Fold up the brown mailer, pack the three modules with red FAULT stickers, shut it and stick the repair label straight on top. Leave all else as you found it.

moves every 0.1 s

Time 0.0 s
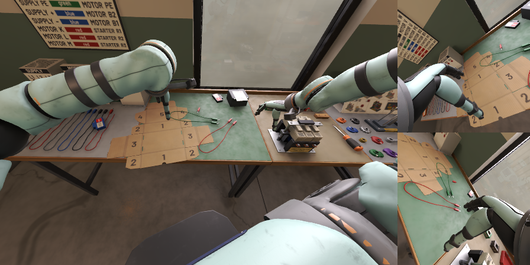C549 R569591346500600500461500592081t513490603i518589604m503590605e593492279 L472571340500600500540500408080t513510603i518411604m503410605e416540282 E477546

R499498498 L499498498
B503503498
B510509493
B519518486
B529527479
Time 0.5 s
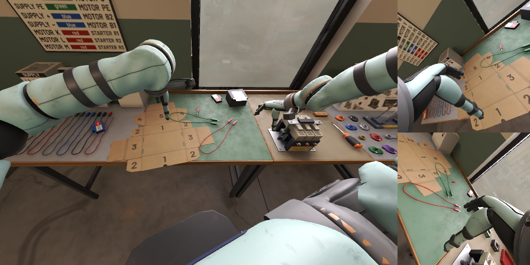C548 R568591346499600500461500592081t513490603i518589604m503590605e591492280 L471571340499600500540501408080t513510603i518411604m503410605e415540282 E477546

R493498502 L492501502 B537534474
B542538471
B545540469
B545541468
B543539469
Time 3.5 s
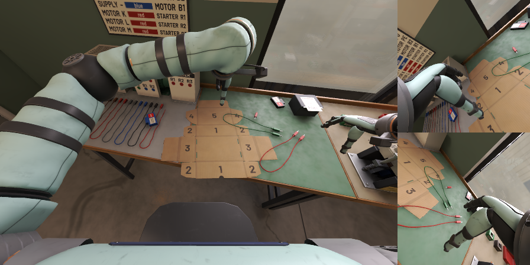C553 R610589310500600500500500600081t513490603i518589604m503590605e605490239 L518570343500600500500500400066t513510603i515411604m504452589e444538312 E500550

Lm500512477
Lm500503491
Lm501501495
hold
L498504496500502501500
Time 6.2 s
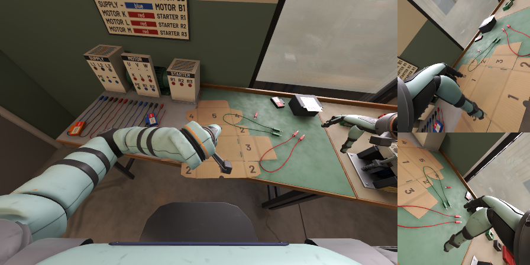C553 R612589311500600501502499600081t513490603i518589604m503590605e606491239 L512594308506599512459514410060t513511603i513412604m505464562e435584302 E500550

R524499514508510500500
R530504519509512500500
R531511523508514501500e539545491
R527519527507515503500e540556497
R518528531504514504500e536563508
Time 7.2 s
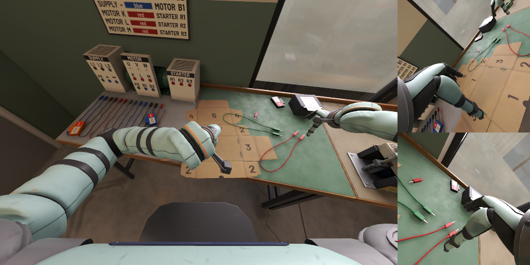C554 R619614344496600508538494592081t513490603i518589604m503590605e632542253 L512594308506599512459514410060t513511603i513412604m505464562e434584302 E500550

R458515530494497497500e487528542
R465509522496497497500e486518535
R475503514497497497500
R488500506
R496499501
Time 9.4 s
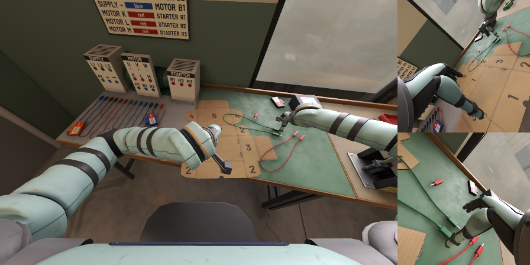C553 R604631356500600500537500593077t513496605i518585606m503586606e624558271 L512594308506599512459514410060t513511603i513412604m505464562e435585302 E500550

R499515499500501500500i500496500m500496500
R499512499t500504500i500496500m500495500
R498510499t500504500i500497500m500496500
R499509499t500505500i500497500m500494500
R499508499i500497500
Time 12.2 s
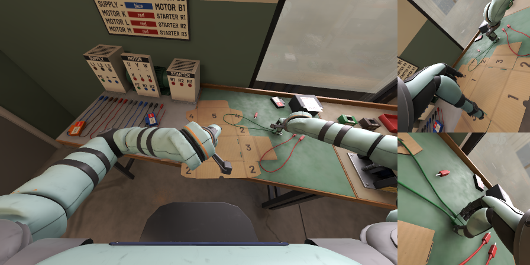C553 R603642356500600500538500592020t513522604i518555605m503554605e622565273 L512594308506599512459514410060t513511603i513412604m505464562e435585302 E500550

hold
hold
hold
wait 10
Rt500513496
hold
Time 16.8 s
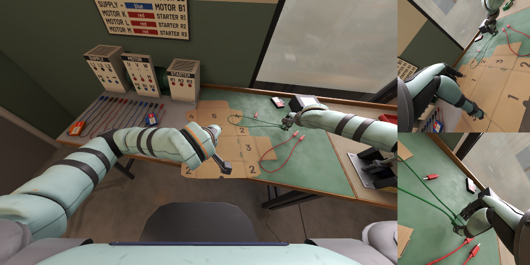C553 R612631356500600500535500594020t512522604i517555605m503554605e626557270 L512595308506599512459514410060t513511603i513412604m505464562e435585302 E500550

R533483498500496500500
R535487498500495500500
R534492499500495500500
R534499499500495500500
R536505498501495499500
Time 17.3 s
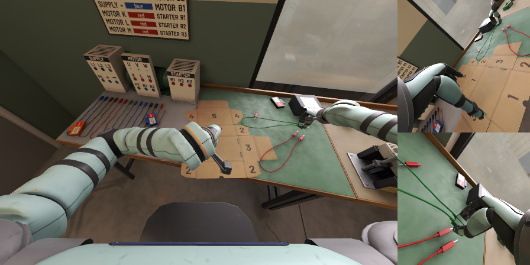C553 R629627356499600500527500596020t512522604i517555605m503554605e628552266 L512595308506599512459514410060t513511603i513412604m505464562e434585302 E500550

R536510498501495499500
R535513498500495500500
R531515498500496500500
R526515499500496499500
R518514498
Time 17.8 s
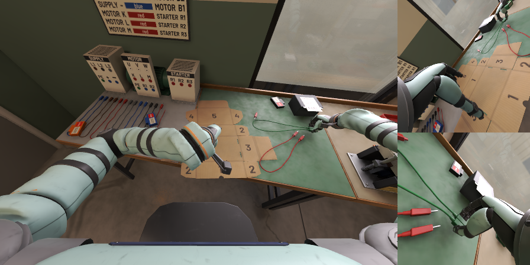C553 R648636355499600500518500598020t512522604i517555605m503554605e625561268 L512595308506599512459514410060t513511603i513412604m505464562e434585302 E500550

R511513498500498499500
R507511499
R505508499
R502503499
R500500498
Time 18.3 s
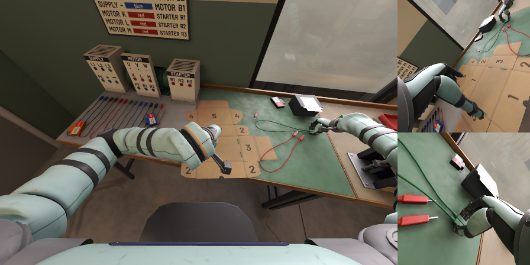C553 R652642355500600500517500599020t512522604i517555605m503554605e622569270 L512595308506599512459514410060t513511603i513412604m505464562e434585302 E500550

hold
hold
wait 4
Rt501513497
Rt501506499i500496499m500497499
R498497499t500499500i500501500m500501500
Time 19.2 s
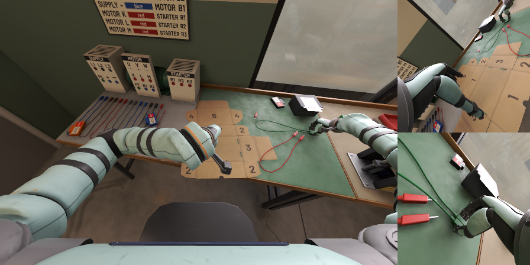C553 R652642355500600500517500599021t513521605i517555605m503554605e622569270 L512595308506599512459514410060t513511603i513412604m505464562e434585302 E500550

hold
Rt500499500i500502500m500502500
R499497499t500498500i500502500m500502500
Ri500502500m500502500
Ri500502500m500502500
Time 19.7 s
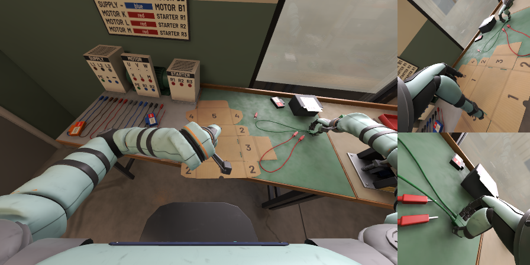C553 R652641355500600500517500599027t513519605i517558606m503557606e622568270 L512595308506599512459514410060t513511603i513412604m505464562e434585302 E500550

Rt500501500i500501500
Rt500497500i500504500m500505500
R499496499t500501500i500501500m500502500
R499490498t500495500i500505500m500506500
R498483498t500499500i501502500m500502500
R494476497500499500500t500495500i501505500m500505500
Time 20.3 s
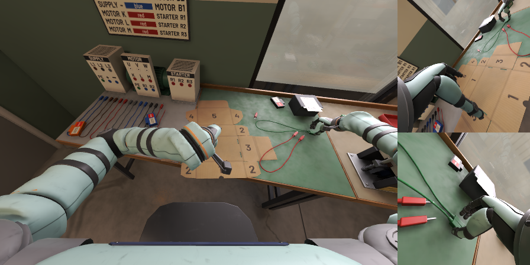C553 R652638355500600500517500599034t512516605i517563606m503563606e624566269 L512595308506599512459514410060t513511603i513412604m505464562e434585302 E500550

R487470495500498500500t500498500i500503500
R478466490500497500500t500495500i500504500m500504500
R469463486500496500500t500498500m500503500e512461480
R467465485500496500500t500495500i500504500m501504500
R471470487500497501500t500492500i500507500m501507500
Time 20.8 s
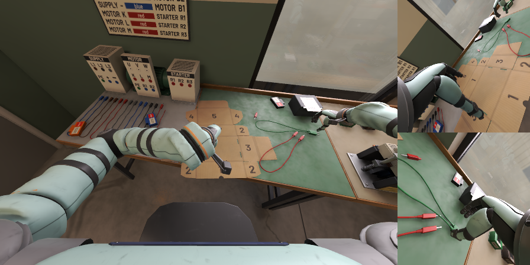C553 R640621350501600500511500599043t512512605i518567606m503568606e630548260 L512595308506599512459514410060t513511603i513412604m505464562e434585302 E500550

R481480491500498501500
R491491496
R497497499
hold
hold
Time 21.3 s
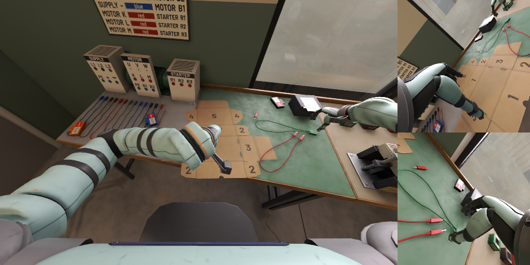C553 R635617348500600500510500600056t512505605i518573606m504573606e631544257 L512595308506599512459514410060t513511603i513412604m505464562e434585302 E500550

Ri500502500m500499499
Rt501496500i499506500m500490497
Rt501490500i497511500m500474483
Rt500486499i495513498m501465465
Rt500488499i496510498m501474462
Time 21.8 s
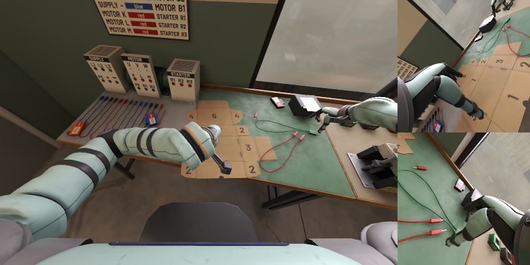C553 R635616348500600500510500600058t513494604i514586605m504542582e631544257 L512595308506599512459514410060t513511603i513412604m505464562e434585302 E500550

hold
Rt500497499
Rm500499496
Li500501500
R484500498500493500500 L499501498t500498501i500503501
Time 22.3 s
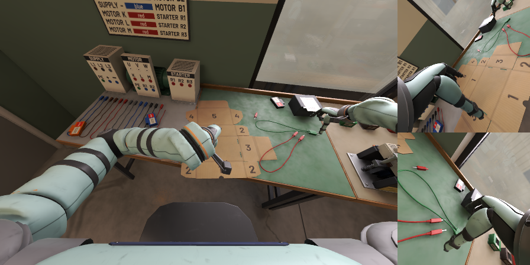C553 R635617348500600500508500600061t513490603i513589604m505536563e631544257 L512595308506599513459514410059t513511603i513414605m505464562e434585302 E500550

R460503495500482500500 L499505498t500492502i500508502m500500499
R441506493500474500500 L499508498t500496501i500501500m500499500
R429507492500469500500 L499510497t500495502i500504501m500499500
R421508491500465500500 L499510497t500486502i500512501m500500498
R416508491499462500500 L499510498t500497500i499499498m500500501
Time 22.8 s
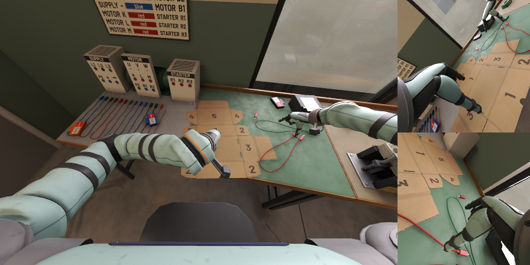C553 R599621345501600500455500589061t513489603i513589604m505536563e630548259 L512600307506599513459514410041t513499606i513427608m505463561e433588300 E500550

R413508491499461500500 L499511498t500499498
R412509490500460501500e484525533 L499511497t500503495i500492496m500500501
R414510490500461501500 L499512497t500499494i500499493
R417510491500463500500 L499513497t500497494i500503494
R424509491500466500500 L499512497t500496494i500503494
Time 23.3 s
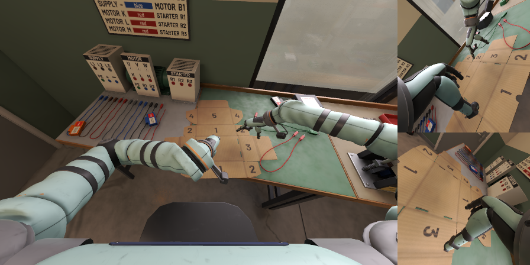C554 R554627340501600500407501537061t513490603i513589604m505536563e621561276 L512607306506599513459514410041t513498599i513424600m505463562e432592297 E500550

R432509491499470500500 L499513496t500495493i500503494
R444509493499475500500 L499513496t500495493i500504494
R457509495500481501500 L500514496t500495494i500504494
R471510496500488501500 L500514496t500496496i500504495
R486510497501494500500 L500514495t500495498i500504497
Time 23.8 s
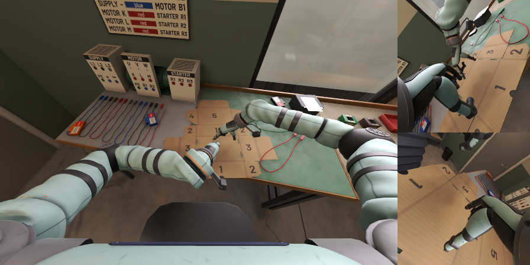C554 R530633337501600500400501500061t513490603i513589604m505536563e604572291 L512616305506599513459514410031t513490591i513430592m505463562e430595294 E500550

R495510498501497500500 L500516494i500501500
R498511498 L500518493t500493499i501507499m500500499e496503496
R499511499 L500521491t500499500i500503500m500501500e496504496
R500510499 L499523488t500496500i500505499m500500499e497507493
R500508499 L499524487t500502500i500499500m500500501e498508492
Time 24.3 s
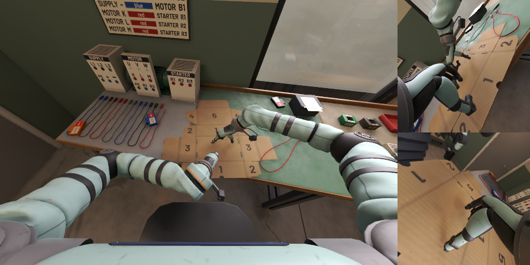C554 R529640337501600500400501499061t513490603i513589604m505536563e602576291 L512628300506599513459514410023t513485590i513436591m505463562e428598291 E500550

R499506499 L499523487e498507493
R499505499 L499520488t500502500e499507494
R500504499 L500515490e500505495
L500508493
hold
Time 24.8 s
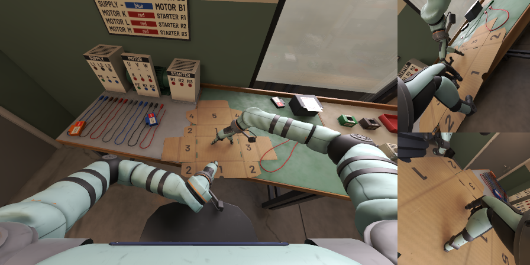C553 R529642338500600500400500499061t513489603i513590604m505536563e601578291 L513637295506599513459514410025t513487590i513434591m505463563e428602288 E500550

L499500499
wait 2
Ri500499500
hold
Rt501500500 L500499500
hold
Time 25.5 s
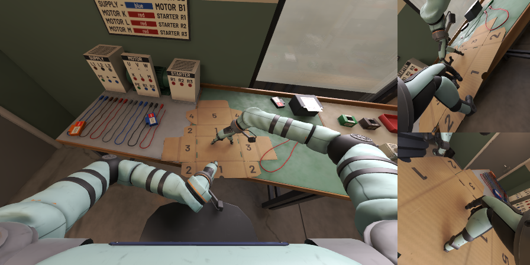C553 R529642338500600500400500499061t513489603i513590603m505536563e601578291 L513637296506599512459514410025t513487590i513434591m505463563e428602288 E500550

hold
R500500499 L500498499
Ri500498501
hold
R500501499
R500502499t500501499
R500503499
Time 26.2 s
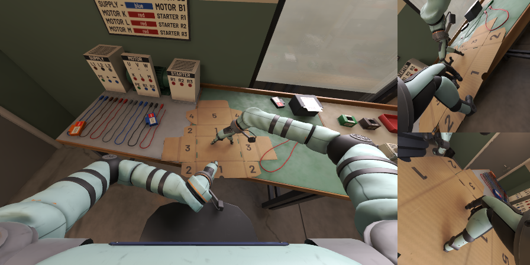C553 R529642338500600500400500499061t513489603i513590604m505536563e601578291 L513637296506599513459514410025t513487590i513434591m505463563e428602288 E500550

Rt500502499
R500503499t503503500i500497500
Rt503505502
Rt503506502
Rt501506502i500495501
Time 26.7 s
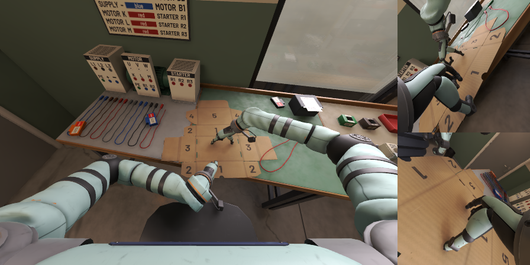C553 R529642338501600500400501499061t514490603i513590602m505536563e601578291 L513637296506599513459514410025t513487590i513434591m505463563e428602288 E500550

Ri500493502
Rt501504500i500491503
Rt500504500i500489503
Ri500487504
Ri500485504
Ri500485504
hold
L500503500503500499500
R501505499 L499513502511499495500
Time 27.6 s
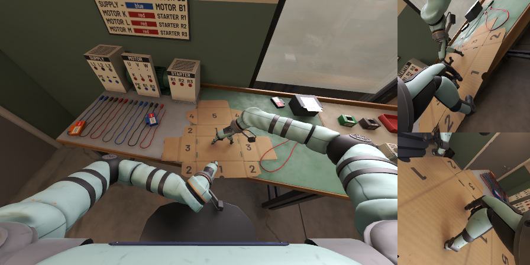C553 R529642338500600500400500499058t514491602i513587604m505536563e601578291 L513638296506599514459516410025t513487590i513434591m505463563e428602288 E500550

R501506499 L499520502515500493500
L499519502512501495500e497501499
R501507498i501487502 L499514504507500497500e500499501
L500507506
L500502507
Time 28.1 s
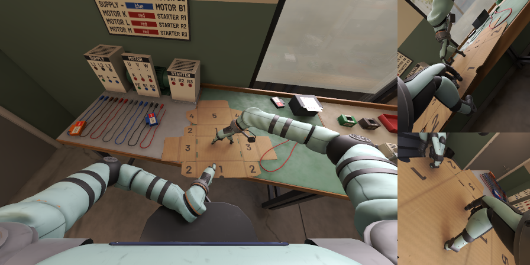C553 R529642338499600501400500499058t513491602i512586604m505536563e601578291 L513646299514594532461535415025t513487590i513434591m505463563e427603287 E500550

L500500509
L500496509499500500500
Rt499503501 L500489505498500501500
L500484502497500501500
L500482502498500501500e500494506
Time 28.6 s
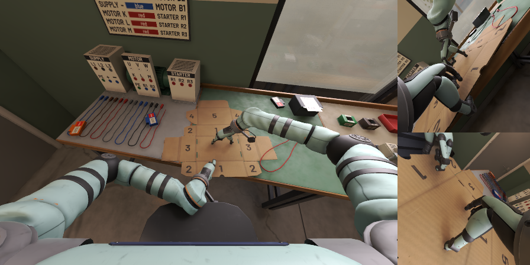C553 R529642338499600501400499499058t513490602i512586604m505536563e601578291 L513643302513595529461532414026t513488591i513434591m505463563e426601289 E500550

R502507499 L500482503
Ri502488503 L500481504
L500482504499500500500
L500483505498500501500t500498499
Rt499503500 L500486504
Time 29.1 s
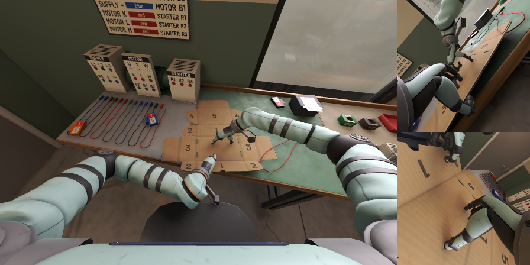C553 R529642338500600501400500499058t513491603i513586605m505536563e601578291 L513634304512595527461530413026t513488591i513434591m505463563e426598291 E500550

L500491502
L500496501t499498498
hold
hold
Lt499498499
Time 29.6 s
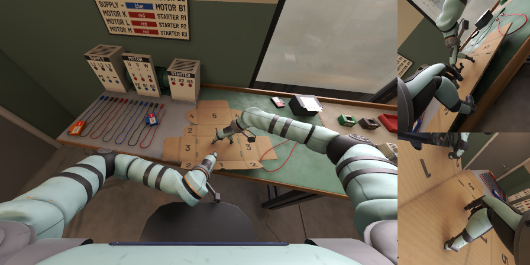C553 R529642338500600501400500499058t513491602i513586605m505536563e601578292 L513632305512596527461530413026t514487590i513434591m505463563e426598292 E500550

hold
Rt499503500 L500498504e500495504
L500496507e499493506
L500496509501500500500e499493505
L500496510e498495504
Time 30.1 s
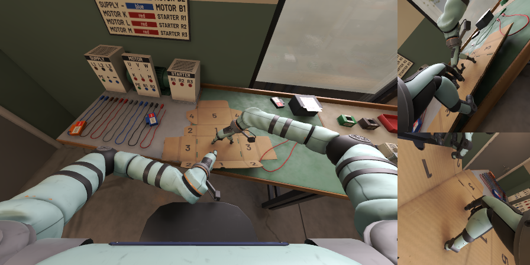C553 R529642339499600501400499499058t513491602i512586605m505536563e601579292 L513631307512595527461530413026t515487590i513434591m505463563e426596294 E500550

L500500503501500500500e499500500
L500507492e501507495
L500512484e502512491
L501514480e503514489
L500514482e502511490
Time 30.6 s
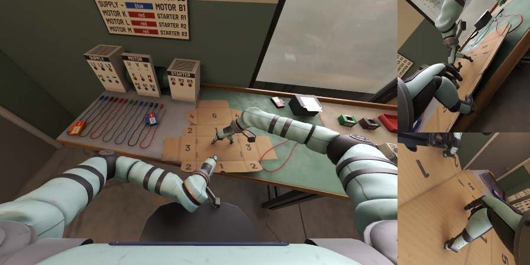C553 R529642338499600500400499499057t514491602i513586605m505536563e601578291 L513635301512595528461531413024t513486590i513434591m505463563e426600290 E500550

L500515488t500501500
L500517493500500499500t500501501
L500519497501500499500
L500517501502500499500t500501501
L500513505502500499500e501498503
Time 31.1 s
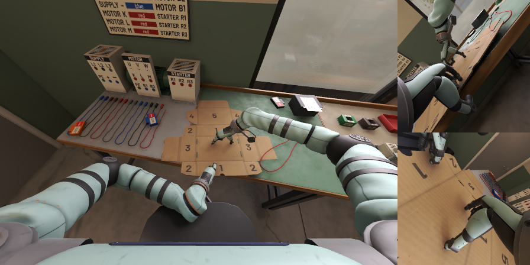C553 R529642338499600501400499499057t513491602i513586605m505536563e601578291 L513644298513594530461533414025t513487590i513434591m505463563e427603287 E500550

L499507510e500494507
L499502516501500500500i500500501e499491509
Rt498503500 L500498516500500500500
L500494512498500500500
L500487508498500501500
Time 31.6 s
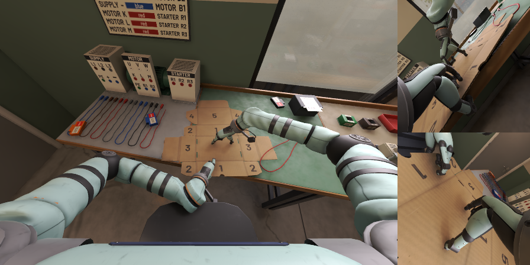C553 R529642338499600501400499499058t513491602i513586605m505536563e601578291 L513645305514594530461533414025t513487591i513434591m505463563e426599291 E500550

L500479507498500501500
L500477508498500501500e499489509
L500478509
L500484507
L500492503t499499500
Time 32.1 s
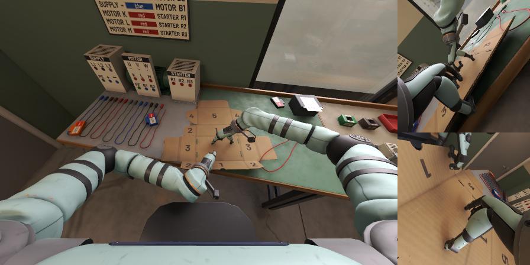C553 R529642338499600500400499499058t513491602i513586605m505536563e601578291 L513636308513595528461531413026t514488591i513434592m505463563e425594294 E500550

Lt499499499
Rt498504501
Lt499498498
hold
hold
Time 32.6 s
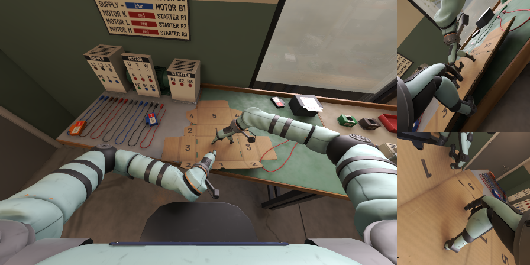C553 R529642338499600501400499499057t513491602i513586605m505536563e601578291 L513635309513595528461531413026t514488591i513434592m505463563e425594294 E500550

hold
R502498498t498503500 L500495497
R501490499 L500491494499500501500t500498498
R500489503500501499500t499499501 L500491495
R498492510500505499500t501496501 L500494496499500500500
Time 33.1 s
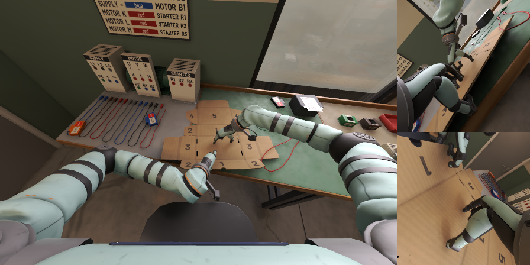C554 R529639338500600500400500500050t511494603i514577607m505536563e601576291 L513633307512595528461530413024t514486589i513434592m505463563e425595293 E500550

R494495527500512499500i500498500e485495513 L499496497
R490497544500518500500i499505499e475497518 L499497498t501501500
R488498549500520500500t501499500i499512498 L499497499
R489499544501518500500i499513497 Lt501502500
R493502527501512500500i499510498 L499497499
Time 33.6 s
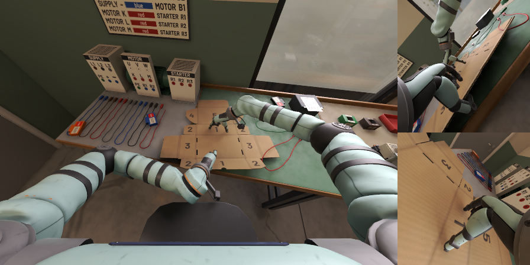C554 R525638359500600499404501529059t513490603i513585605m505536563e589575299 L513632306512595527461530413024t515486590i513434592m505463563e426595293 E500550

R497506509 L500496499
R499510501 L500492500
R500512499 L500488502t501501500e500493506
R500508499 L500485505e500490507
L500481508e499490507
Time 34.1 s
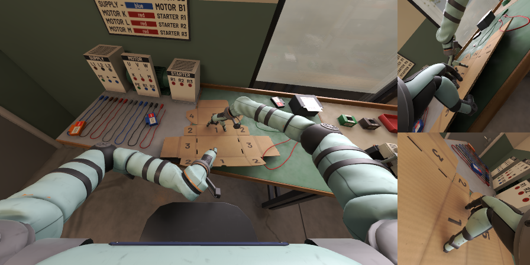C553 R524642363500600500406500533062t513488603i513589604m505536563e586578300 L513627308512595527461530413026t515487590i513434592m505463563e426593295 E500550

R500505499500500499500 L499477513t501501500e499488509
L499473517501500500500e498485511
Rt500502501 L499470520502500500500t501500500e498482511
L499469523502500499500e497479511
L499471526502500499500e496478511
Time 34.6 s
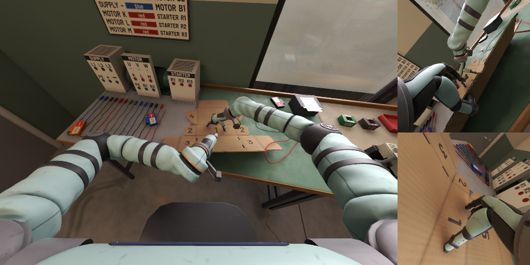C553 R524642363500600500406500533062t513488603i513589604m505536563e585578300 L512613318513595529461532414027t517488590i513434592m505463563e424584301 E500550

L499474528502500499500e496478511
L499477530502500499500t500499499e495479510
Rt500503501 L499479531502500499500e495480508
L499483528t500498499e496482506
Ri501499500 L499487522501500499500
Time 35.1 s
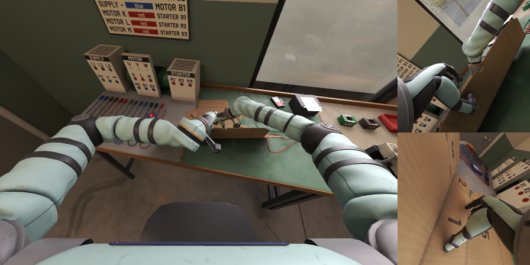C553 R524642363500600500406500533061t513489603i513589604m505536563e586578300 L512601333514594532461535415026t518487590i513434592m505463563e422573306 E500550

Rt499503501i500498500 L500492512
Ri501497501
Ri501495501
Ri501494502 Lt499499500
Ri501492502
Rt499504501i501490503 Lt498499500
